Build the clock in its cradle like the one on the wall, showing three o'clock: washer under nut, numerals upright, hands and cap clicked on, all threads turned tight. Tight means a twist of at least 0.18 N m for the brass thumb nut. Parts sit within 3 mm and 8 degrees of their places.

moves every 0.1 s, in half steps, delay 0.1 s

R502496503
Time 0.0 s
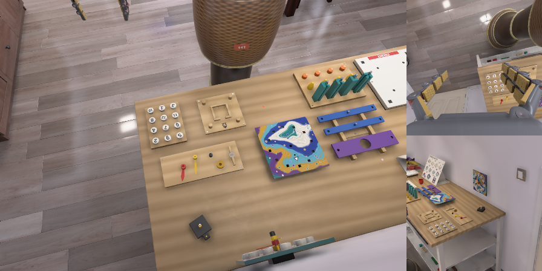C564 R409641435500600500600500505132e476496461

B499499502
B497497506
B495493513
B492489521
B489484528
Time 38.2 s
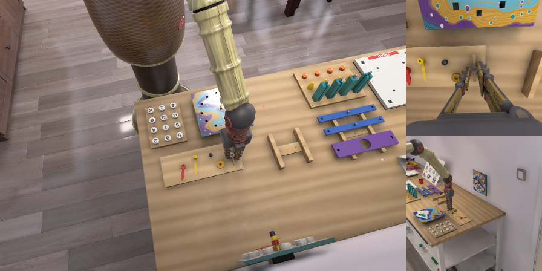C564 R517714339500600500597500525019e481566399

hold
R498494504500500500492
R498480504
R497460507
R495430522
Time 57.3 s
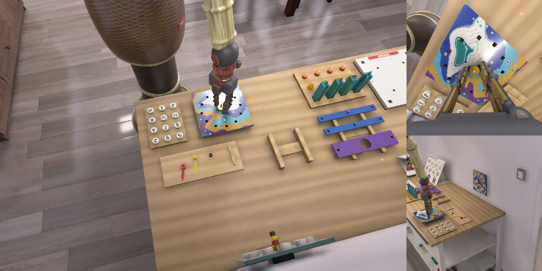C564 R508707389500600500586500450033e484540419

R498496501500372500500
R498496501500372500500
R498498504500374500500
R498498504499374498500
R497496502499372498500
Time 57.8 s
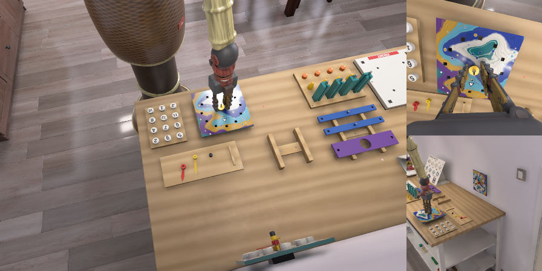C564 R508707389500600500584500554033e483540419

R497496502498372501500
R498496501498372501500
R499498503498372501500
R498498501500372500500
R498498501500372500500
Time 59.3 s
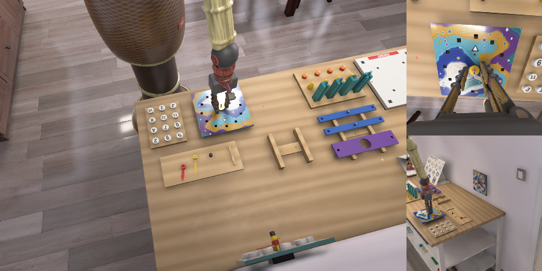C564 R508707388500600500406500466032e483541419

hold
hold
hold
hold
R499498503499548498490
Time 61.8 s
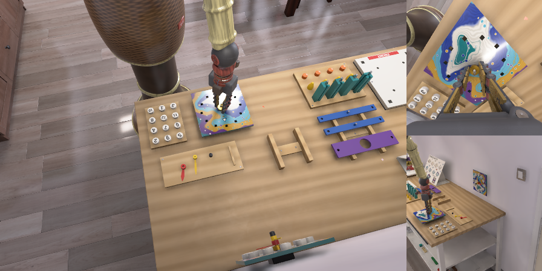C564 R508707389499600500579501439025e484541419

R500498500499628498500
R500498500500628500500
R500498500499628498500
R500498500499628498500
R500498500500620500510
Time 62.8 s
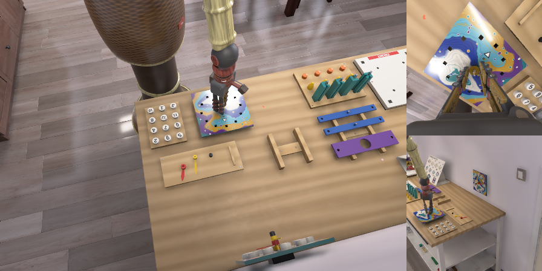C564 R508707388500600500454500411032e483541419

R498496504498372501500
R499496503498372501500
R499496503500372500500
R499498503500372500500
R498498504500372500500
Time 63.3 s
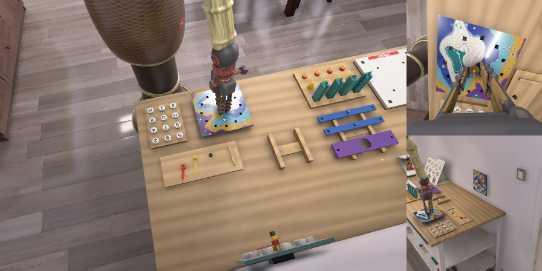C564 R508707388500600500558500418034e483541419

R498496504500372500500
R498496504500374500500
R498496501500374500500
R497496502500372500500
R498496501499372498500
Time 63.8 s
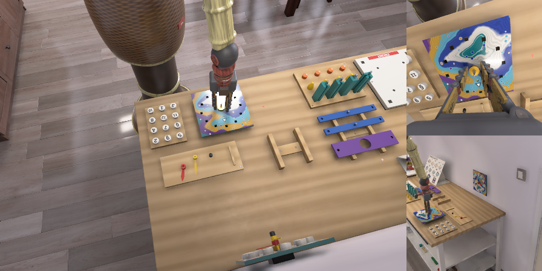C564 R508707389500600500599500514034e483541419

R497496502499372498500
R498496501498372501500
R498496501498372501500
R499498503498372501500
R498498501500374500500
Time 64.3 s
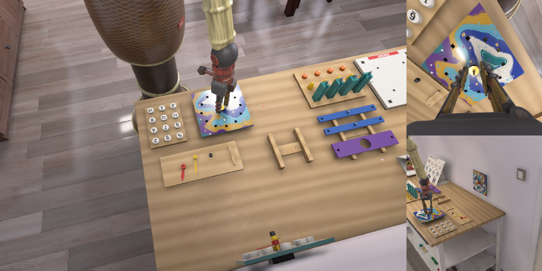C564 R508707389500600500532500595034e483541419

R498496501500374500500
R500496500500372500500
R498496501499372498500
R499496503499372498500
R499496503500372500500
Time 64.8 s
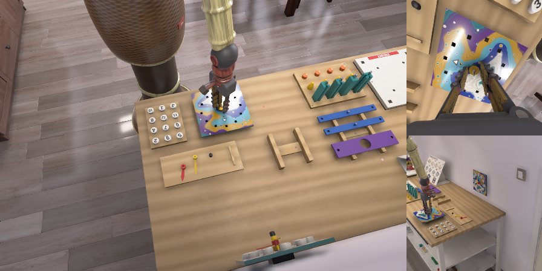C564 R508708388500600500430500571034e483541419

R501496502498372501500
R501496502498374501500
R499496503499380498485
R499496503500418500500
R497498502500460500500
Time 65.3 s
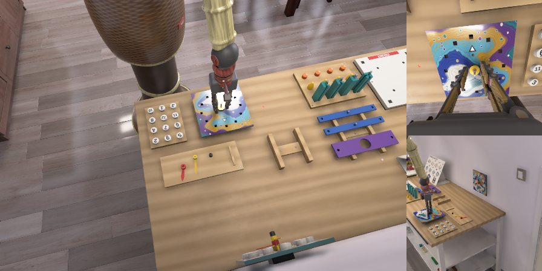C564 R508707388500600500404500474034e483541419

R498498501500488500500
Re516496485
hold
hold
hold
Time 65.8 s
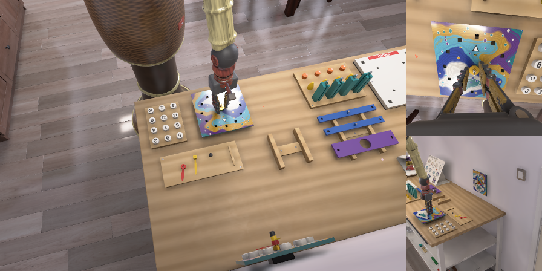C564 R508707388500600500407500465026e484541418

R499496503499500498490
hold
hold
R498496501500550500500
R498496501500598500500
R498496501500626500500
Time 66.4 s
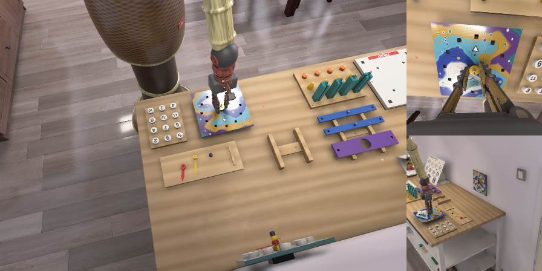C564 R508707388500600500403500474026e484541418

R497496502500628500500
R498496504500628500500
R498496504502628499500
R499496503502628499500
R499496503500628500500
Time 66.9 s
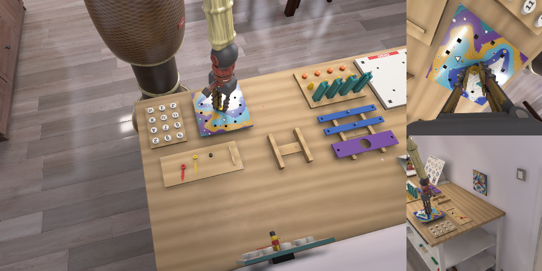C564 R508708388500600500433500574025e484541418

R498496504500628500500
R498496504500628500500
R498496504502630499500
R500496504502628499500
R500496504502628499500
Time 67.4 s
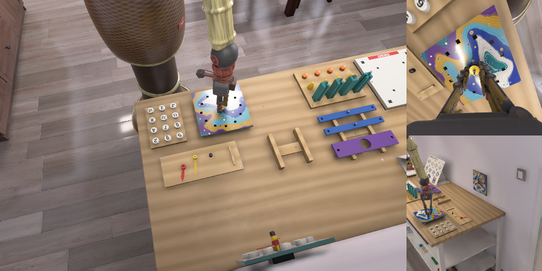C564 R508708388500600500536500593025e484541418

R500496504502628499500
R499496503502630499500
R500496504500628500500
R500496504499628498500
R501496502499628498500
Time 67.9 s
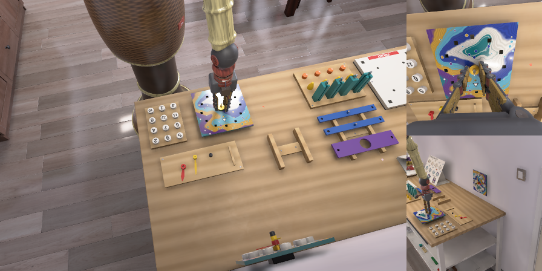C564 R508708388500600500600500510025e484541418

R501496502501628497500
R501496502502628499500
R501496502499628498500
R501496502499628498500
R501496502499628498500
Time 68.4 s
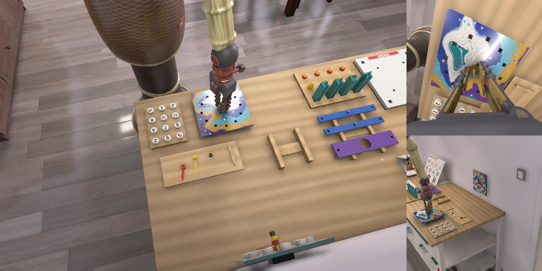C564 R508708389500600500554500416025e484541418

R502496499500628500500
R500496500500628500500
R500496500499622498510
R499496503499584498508
R501496502500534500500
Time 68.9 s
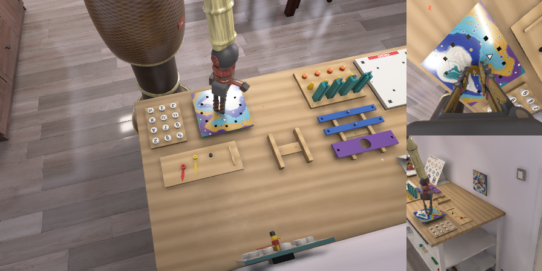C564 R508708388500600500450500414025e484541418

R501496502500468500500
R499496503500420500500
R498498504500392500500
R498496504500388500500
R499496503499388498500
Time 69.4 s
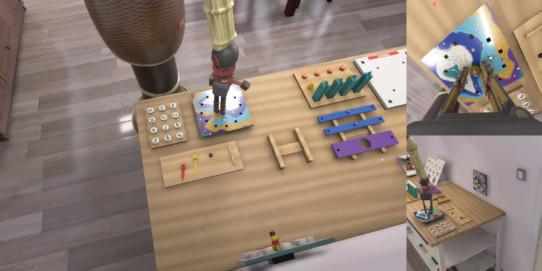C564 R508708388500600500476500403033e484541418

R499496503499388498500
R497496502500386500500
R498496501498386501500
R498496501500388500500
R499496503500388500500
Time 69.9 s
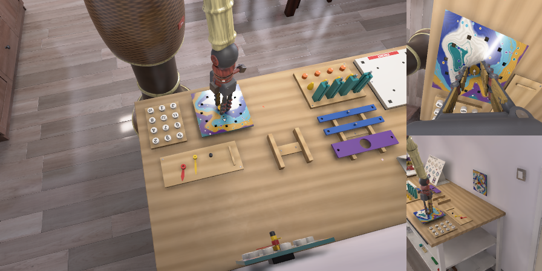C564 R508708388500600500567500426033e484541418

R499496503500388500500
R498496504499388498500
R497498502499388498500
R497496502498388501500
R498496501498388501500
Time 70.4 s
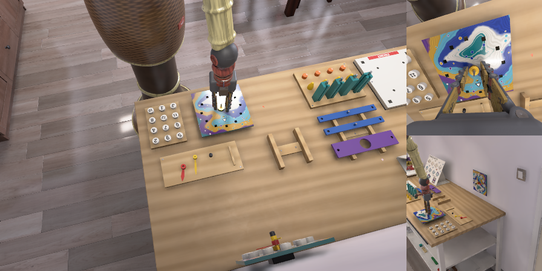C564 R508708389501600500599499513033e483541418

R499496503500394500485
R497498502500426500500
R497498502500464500500
R499496503500490500500
R499496503
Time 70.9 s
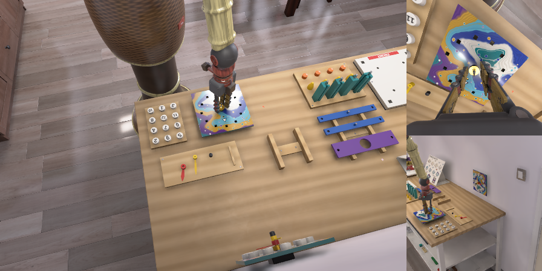C564 R508708388500600500566500575031e483541418

hold
hold
hold
R499496503500500500490
hold
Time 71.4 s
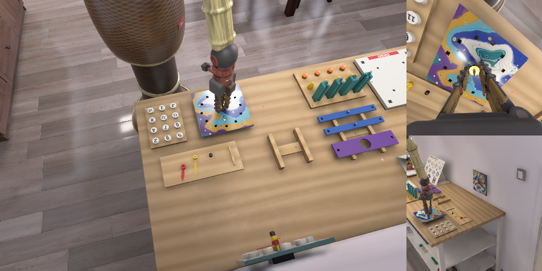C564 R508708388500600500565500576026e483541418

hold
R500496504499538498500
R500496504500576500500
R500496504500596500500
R499496503500596500500
R499496503499582498500
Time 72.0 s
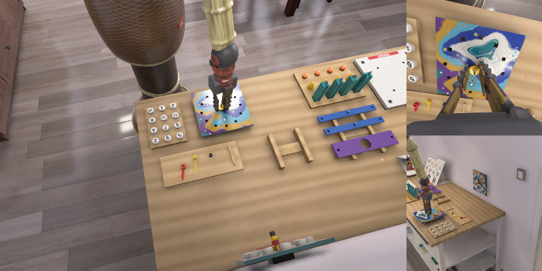C564 R508708388500600500593500536026e484541419

R499496503501562497500
R501496502502540499500
R501496502500526500500
R502496503500520500500
R501496502499518498500
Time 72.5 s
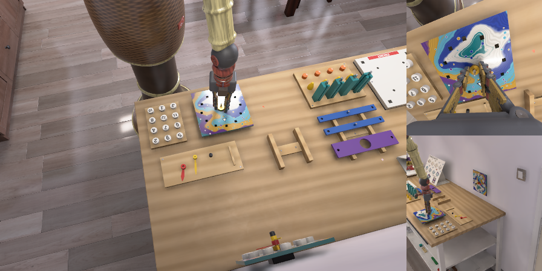C564 R508708389500600500600500495025e484541418

R501496502499516498500
R501496502499518498500
R501496502500530500500
R501496502500542500500
R501496502499550498500
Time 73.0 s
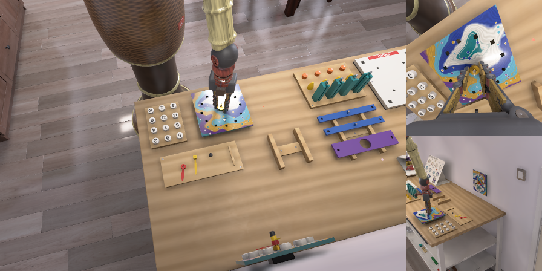C564 R508708389500600500597500475025e484541418

R501496502499548498500
R501496502499538498500
R501496502500526500500
R501496502500520500500
R501496502499518498500
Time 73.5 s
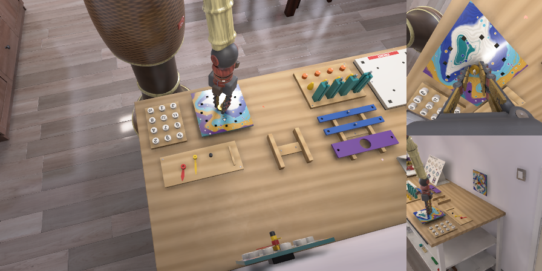C564 R508708389500600500583500445025e484541419

R501496502499516498500
R501496502500516500500
R501496502500516500500
R501496502499518498500
R501496502499518498500
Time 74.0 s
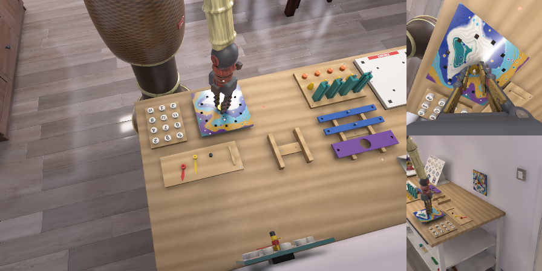C564 R508708389500600500575500433025e484541419

R501496502500518500500
R499496503500498500500
hold
hold
hold
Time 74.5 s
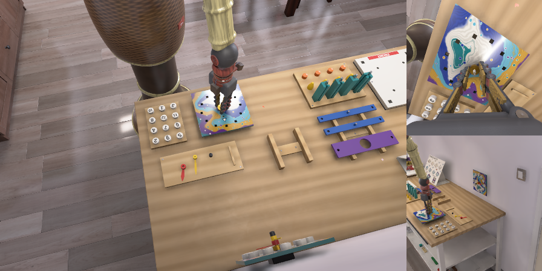C564 R508708389500600500572500430025e484541419

hold
R499496503500512500500
R499496503500526500500
R499496503500534500500
R499496503499536498500
R499496503499536498500
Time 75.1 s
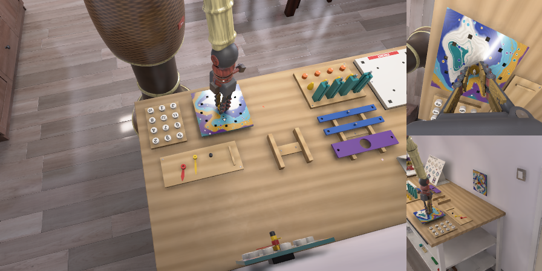C564 R508708389500600500559500419025e484541419

R499496503500534500500
R500496504500522500500
hold
hold
R499496503500500500500
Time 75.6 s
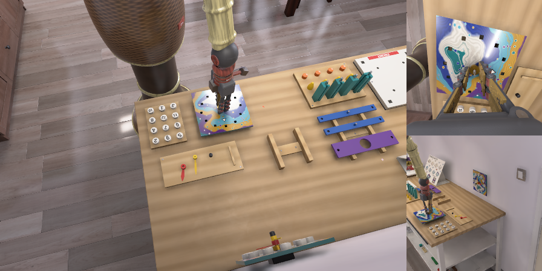C564 R508708389500600500544500410025e484541419

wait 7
R499496503500500500510
hold
hold
hold
hold
hold
hold
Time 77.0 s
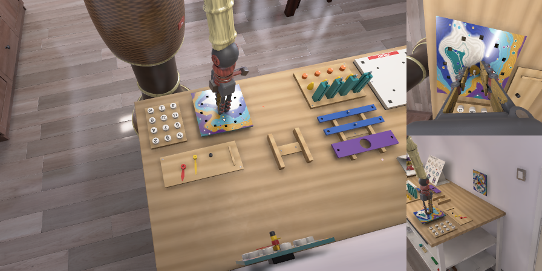C564 R508708389499600500544500410036e484541419

R497486502
R498470504501502497500
R498450504
R495436503500500500500
R479442501500488500500
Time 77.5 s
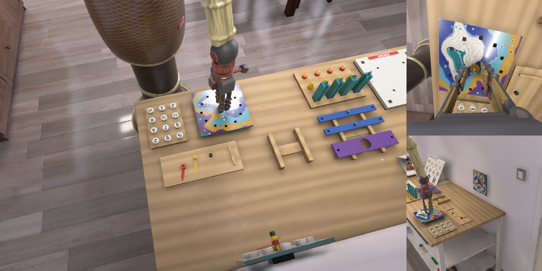C564 R508703389501600500543500410035e482537420

R458466501500474500500
R424488504501454502500
R399496506499438503500
R382498505498426501500
R376498507500422500500
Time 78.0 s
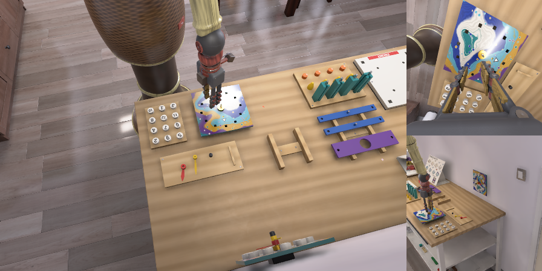C564 R495696389500600500567500425036e473529420

R374498508500422500500
R376496507499422503500
R376500507499422503500
R379504505499422503500
R392524506498432501500
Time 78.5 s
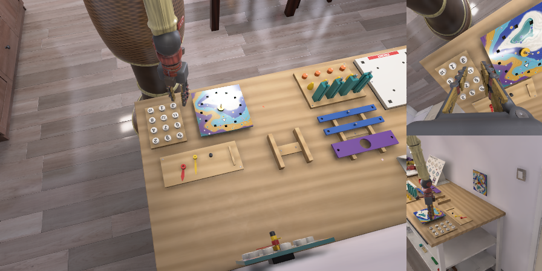C564 R464696390501600500599499483035e454526416

R415546505498446501500
R446556504499466503500
R475546502499482503500
R496528500
R501512502
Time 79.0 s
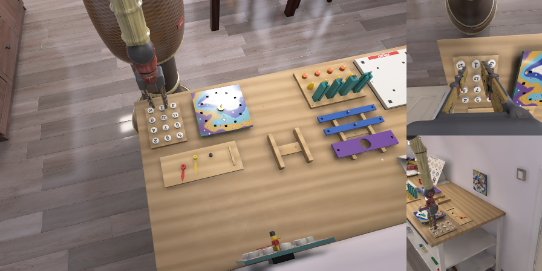C564 R445706391500600500597500523035e442534408

R499502503
hold
hold
hold
hold
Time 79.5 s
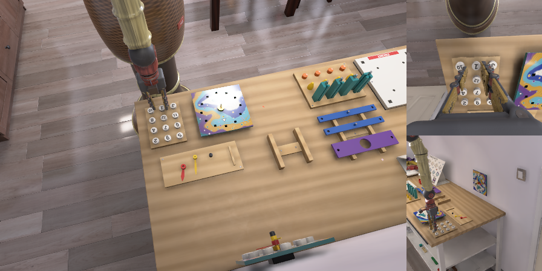C564 R446708391500600500597500524035e442536408

hold
hold
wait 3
R502508506
R507518510
R505524511
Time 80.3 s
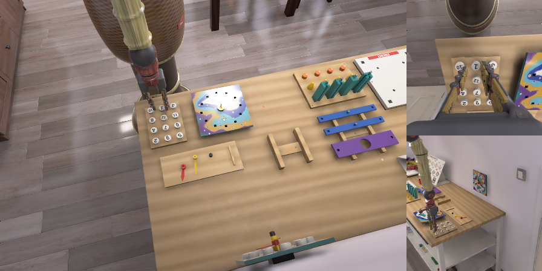C564 R446709391500600500597500523035e442536407

R502520506500500500481
R498512504
hold
hold
hold
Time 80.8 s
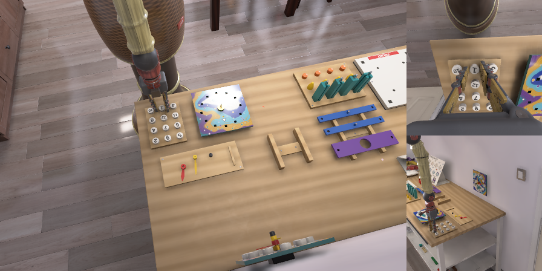C564 R447713392500600500597500523027e444540406

R499498503
hold
hold
R499496503500500500490
R499482503
R503464501
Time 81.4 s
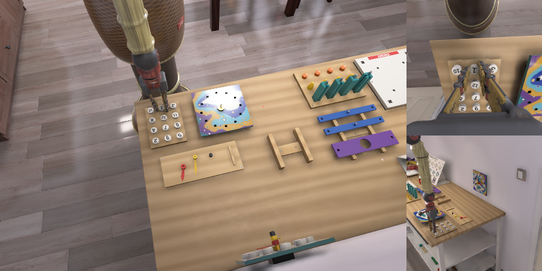C564 R447713392500600500597500523024e444540406

R517438494
R537428488500496500500
R568440473500492500500
R595464462502490499500
R614484455502490499500
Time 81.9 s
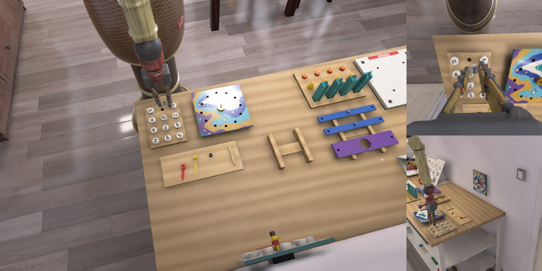C564 R454701389500600499597500526024e448530412

R620492451499488498500
R623496451499486498500
R621496455499488498500
R617496455501488497500
R607498459500488496500
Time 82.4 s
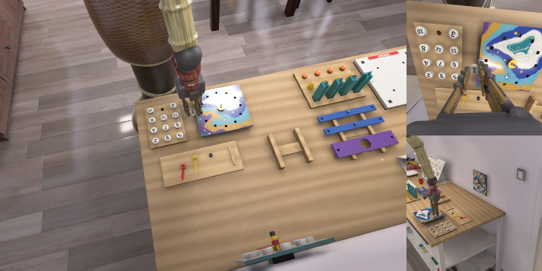C564 R483699377499600500593501536024e465533413

R585504466
R560512478499494498500
R530520490
R509522496
R499516503
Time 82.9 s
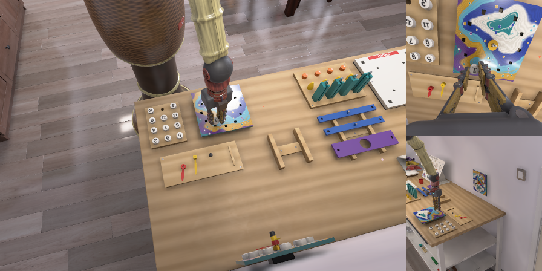C564 R503702369499600500591500542024e476540412

R498506504
R499500503
hold
hold
hold
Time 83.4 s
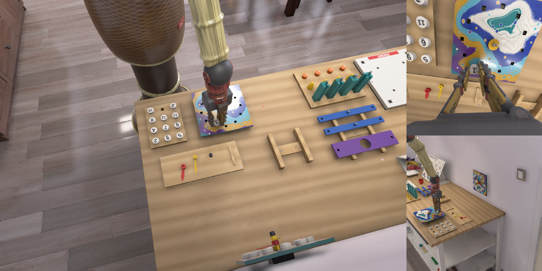C564 R503704369500600500591500542024e476542411

hold
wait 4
R496498500500504500500
R493502500500506500500
R493506500499506498500
R497508502
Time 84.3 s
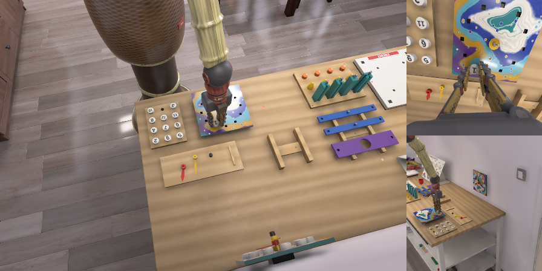C564 R502705369500600500592500540024e476543410

R498510504
R499508503
R499504503
hold
hold
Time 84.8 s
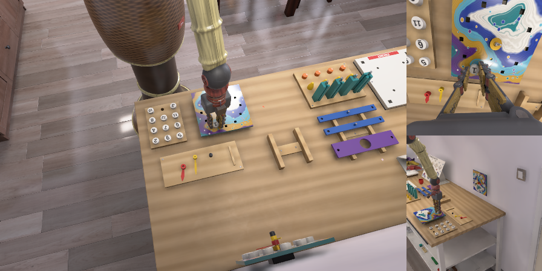C564 R502708369501600500592500539024e476545410

R498496501500500500510
R498496501500500500508
hold
R499496503
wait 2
R499494503500500500503
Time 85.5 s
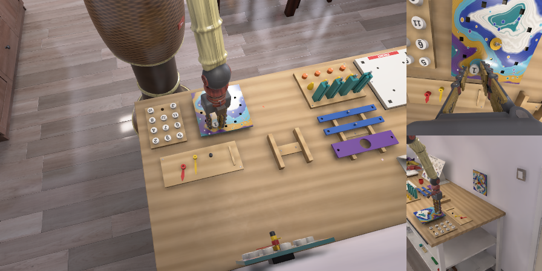C564 R502708369501600500592500539032e476545410

R498482501
R496470500
R482466498
R463476495500498500500
R432486487500496500500
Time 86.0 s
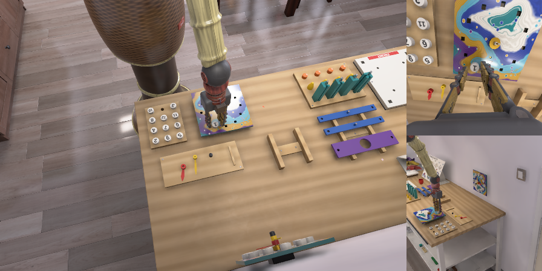C564 R501704368501600500592500539035e475541410

R405494478500496500500
R382496472500496500500
R373498470500496500500
R371496469499494503500
R370498472499494503500
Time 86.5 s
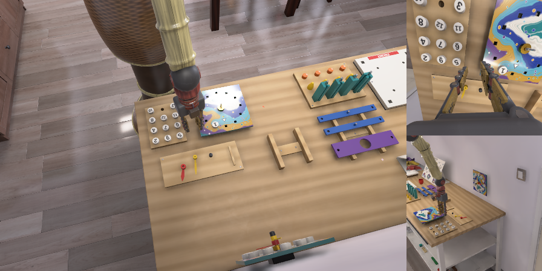C564 R478702362501600500591499542035e459539405

R376496471499494503500
R384500475498496501500
R408504479498496501500
R435514487
R467520493499498503500
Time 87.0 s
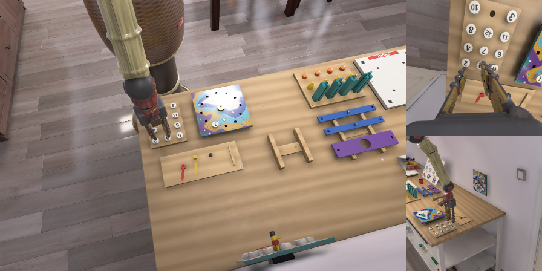C564 R448703355501600500589499546035e440539400

R487524499
R500516500
R500508504
hold
hold
